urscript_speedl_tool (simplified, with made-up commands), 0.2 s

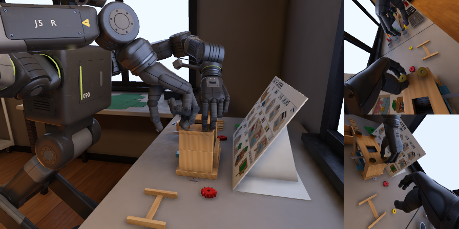R -5 157 473, 0 100 0, 96 0 29, 40, tips 15 19 124, 24 74 125, 6 74 125, -10 40 66, -21 39 59. L 98 213 626, 0 100 -1, 4 1 100, 14, tips 22 -32 124, 25 -63 126, 5 -61 124, -10 -41 58, -21 -40 53. Base. Camera 377, -1 28 96, 100 2 0

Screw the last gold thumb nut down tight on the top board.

right: speedl(in_tool([0.001, -0.002, -0.001, 0.00, 0.00, 0.00]), a=5)
right: rq_move(150)
right: set_thumb([0.000, 0.000, 0.000])
right: set_index([0.000, 0.000, 0.000])
right: set_middle([0.000, 0.000, 0.000])
right: set_ring([0.000, 0.000, 0.000])
right: set_little([0.000, 0.000, 0.000])
left: speedl(in_tool([-0.002, -0.001, 0.000, 0.00, 0.00, 0.00]), a=5)
left: rq_move(254)
left: set_thumb([-0.006, 0.003, 0.004])
left: set_index([0.000, 0.000, 0.000])
left: set_middle([0.002, -0.006, 0.003])
left: set_ring([-0.005, -0.004, -0.002])
left: set_little([-0.001, -0.004, -0.009])
set_base([0.000, 0.000, 0.00])
